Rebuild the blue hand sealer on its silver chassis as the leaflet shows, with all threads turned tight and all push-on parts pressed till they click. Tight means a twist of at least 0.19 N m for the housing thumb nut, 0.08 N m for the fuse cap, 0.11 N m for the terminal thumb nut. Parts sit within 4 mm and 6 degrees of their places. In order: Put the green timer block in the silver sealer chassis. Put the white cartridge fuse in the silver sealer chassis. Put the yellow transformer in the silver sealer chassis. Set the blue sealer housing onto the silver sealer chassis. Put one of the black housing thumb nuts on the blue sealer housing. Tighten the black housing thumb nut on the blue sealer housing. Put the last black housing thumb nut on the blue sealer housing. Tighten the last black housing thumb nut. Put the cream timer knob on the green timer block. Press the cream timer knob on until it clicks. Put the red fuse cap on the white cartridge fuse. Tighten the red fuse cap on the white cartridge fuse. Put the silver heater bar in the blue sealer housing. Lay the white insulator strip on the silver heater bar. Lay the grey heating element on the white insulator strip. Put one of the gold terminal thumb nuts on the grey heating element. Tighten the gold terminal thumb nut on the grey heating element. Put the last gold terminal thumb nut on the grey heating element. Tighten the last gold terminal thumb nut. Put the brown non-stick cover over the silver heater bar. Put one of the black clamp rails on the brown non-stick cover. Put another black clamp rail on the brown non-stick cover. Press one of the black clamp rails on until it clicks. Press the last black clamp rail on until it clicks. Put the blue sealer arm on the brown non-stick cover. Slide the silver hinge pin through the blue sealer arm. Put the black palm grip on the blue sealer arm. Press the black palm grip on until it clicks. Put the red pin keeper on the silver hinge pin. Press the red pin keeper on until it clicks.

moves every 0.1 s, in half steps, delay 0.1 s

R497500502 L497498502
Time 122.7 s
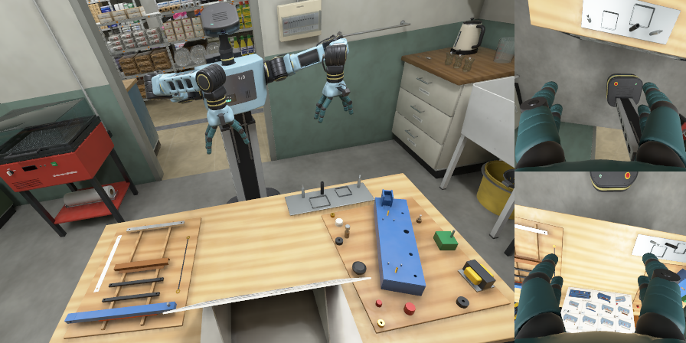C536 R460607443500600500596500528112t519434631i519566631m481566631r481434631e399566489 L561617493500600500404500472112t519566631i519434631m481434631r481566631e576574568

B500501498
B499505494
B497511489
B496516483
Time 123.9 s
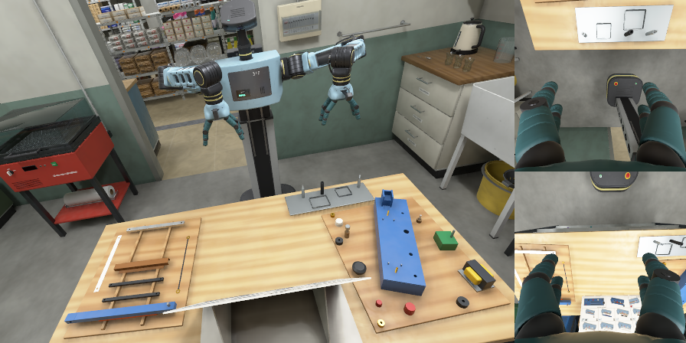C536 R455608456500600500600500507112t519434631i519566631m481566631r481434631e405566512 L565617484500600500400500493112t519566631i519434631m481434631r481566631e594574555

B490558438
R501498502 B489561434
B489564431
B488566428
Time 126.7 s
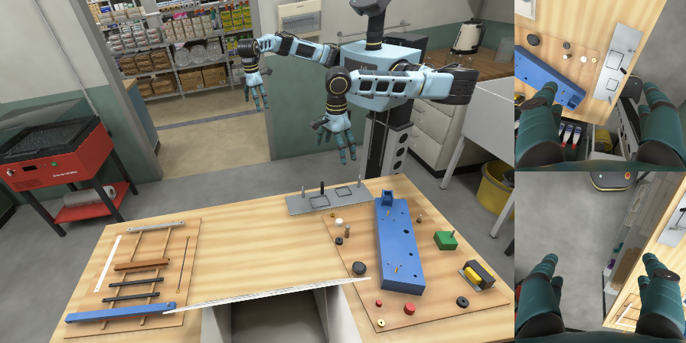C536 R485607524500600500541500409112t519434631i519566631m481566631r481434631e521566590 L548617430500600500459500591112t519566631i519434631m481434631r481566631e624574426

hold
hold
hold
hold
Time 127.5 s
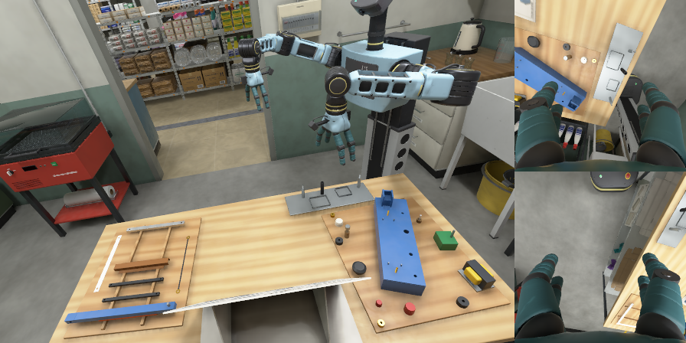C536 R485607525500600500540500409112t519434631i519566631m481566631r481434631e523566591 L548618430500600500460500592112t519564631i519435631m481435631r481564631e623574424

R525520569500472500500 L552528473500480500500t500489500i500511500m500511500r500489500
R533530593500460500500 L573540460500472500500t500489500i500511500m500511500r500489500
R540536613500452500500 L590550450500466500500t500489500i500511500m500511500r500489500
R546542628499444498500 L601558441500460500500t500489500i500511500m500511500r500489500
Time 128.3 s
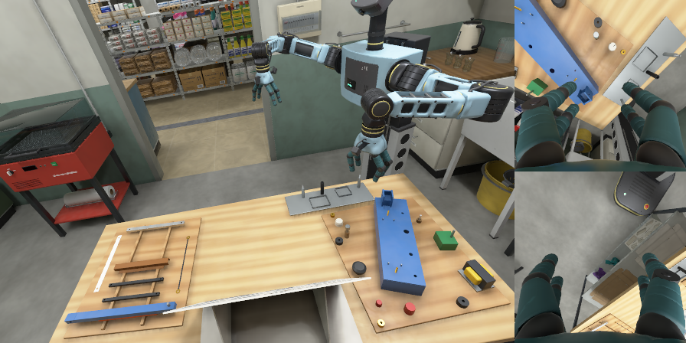C536 R496618556499600499578500437112t519434631i519566631m481566631r481434631e525572624 L572632415500600500432499573063t519538631i519460632m481460632r481540631e646587422

R548546637502440499500 L613566434499456498500t500486498i500521497m500521497r500479497
R546544631503442498500 L613566434499456498500t500495499i500507499m500507499r500493499e583556537
R544540622503446498500 L612566433499456498500t500503500i500498500m500498500r500503500
R538536604503454498500 L611566434499456498500r500509501
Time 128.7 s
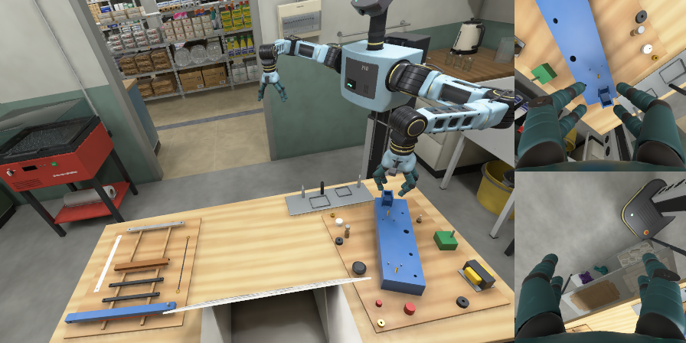C536 R503625577499600499594500465112t519434631i519566631m481566631r481434631e535581643 L590643405499600500416499555043t519530630i519471630m481471630r481528630e661596427

R532530586503462498500 L609566435499456498500t500505501
R524522565502472499500 L606562438499458498500
R517516545502480499500 L601560438499460498500e545528536
R509508528 L597556442499462498500e537524532
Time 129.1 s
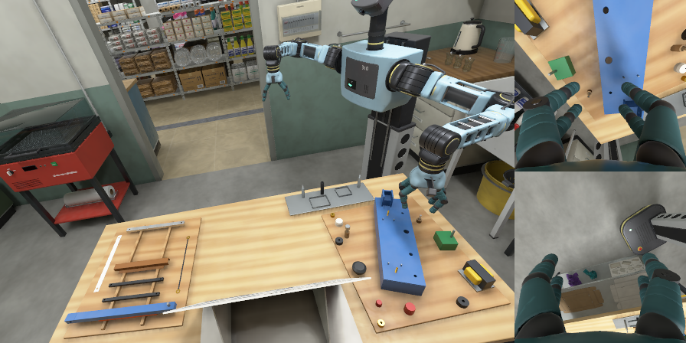C536 R508630590500600499599500485112t519434631i519566631m481566631r481434631e546588654 L606653395499600501406499534056t519536631i519464631m481464631r481536631e671603433

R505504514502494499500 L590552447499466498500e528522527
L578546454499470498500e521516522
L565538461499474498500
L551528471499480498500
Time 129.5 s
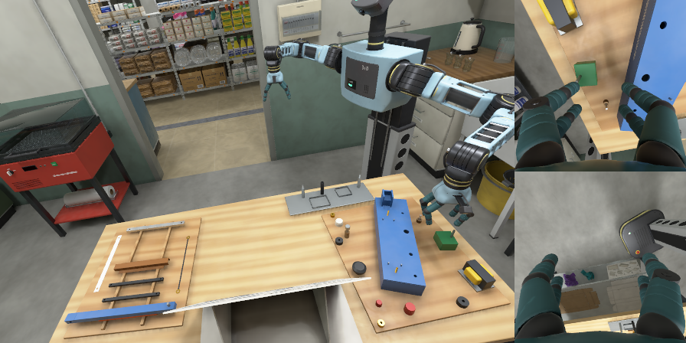C536 R508631592500600500599500489112t519434631i519566631m481566631r481434631e549590655 L620661387500600501401499516056t519537631i519464631m481464631r481536631e676607438

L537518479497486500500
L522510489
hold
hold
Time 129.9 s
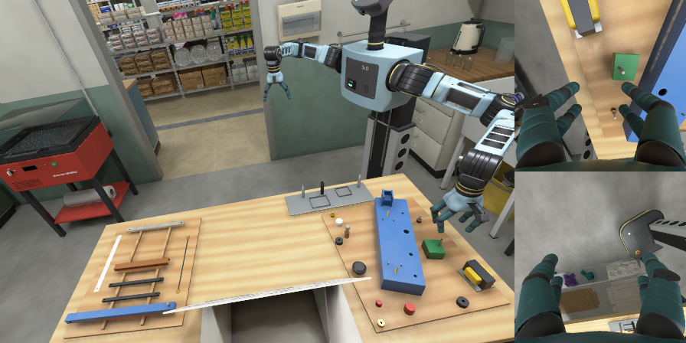C536 R508631592501600500599499489112t519434631i519566631m481566631r481434631e548589655 L625665383500600500400500509056t519537631i519464631m481464631r481536631e677607439

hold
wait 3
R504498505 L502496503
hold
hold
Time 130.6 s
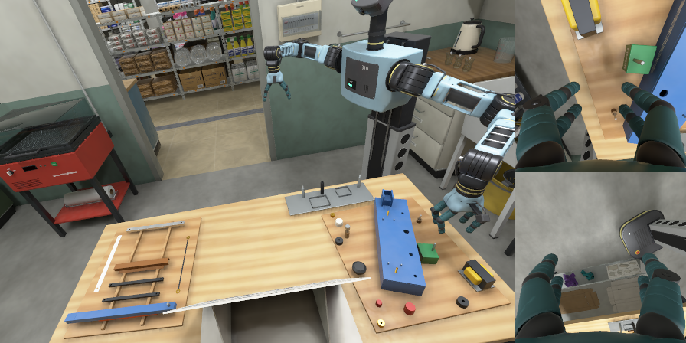C536 R508631592501600500599499489112t519434631i519566631m481566631r481434631e548589655 L625665383500600500400500509056t519537631i519464631m481464631r481536631e677607439

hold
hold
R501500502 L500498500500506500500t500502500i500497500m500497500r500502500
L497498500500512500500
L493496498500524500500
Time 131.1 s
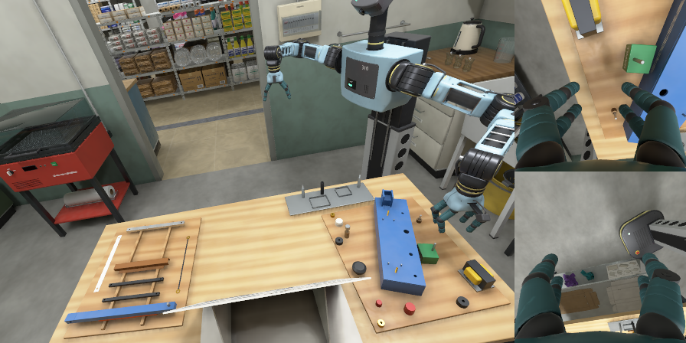C536 R508630592501600500599499489112t519434631i519566631m481566631r481434631e549590656 L625664383500600500400500509057t519537631i519464631m481464631r481537631e678607439

L490494493500536500500
L486492491500550500500e484496485
L482492486500562500500
L479492486500570500500
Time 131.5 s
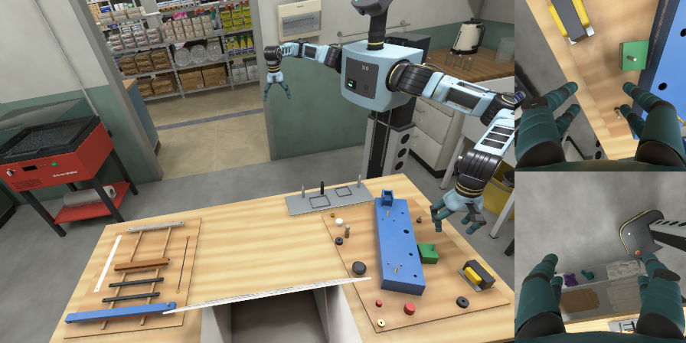C536 R508630592501600500599499489112t519434631i519566631m481566631r481434631e549590655 L624664382500600500403500525061t519538631i519462631m481462631r481538631e676606438

L478492484500576500500
L478494484500578500500
L477494482500580500500e474488479
L477496482498580501500
